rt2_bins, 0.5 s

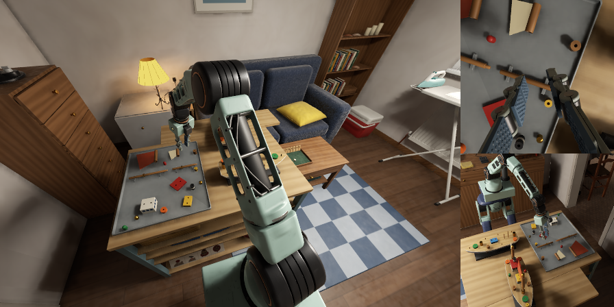R 658 180 981, 21 14 -97, 55 -83 0, 30. Base. Head -16 45. Camera -2 113 1533, 68 -19 -71, -27 -96 0

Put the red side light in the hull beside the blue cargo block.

0 150 208 88 130 125 121 200 128 128 128 128 128
